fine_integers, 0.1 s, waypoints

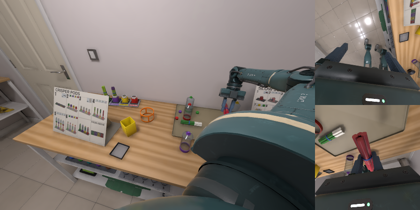R 191 -667 190, -18 35 -92, -90 -44 1, 27. L 471 235 386, 0 0 -100, 0 -100 0, 110. Base. Head -41 36. Camera 94 -58 569, 61 -53 -58, -66 -75 0
19121,-66734,18994,-24525,15298,5059,2680,47116,23533,38593,-31405,-2,-30,11000,0,0,0,-7162,6245

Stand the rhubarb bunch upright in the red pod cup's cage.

19233,-66676,18954,-24643,15321,4936,2144,47251,23588,38498,-31415,-4,5,11000,8773,5863,-448,-7183,6246
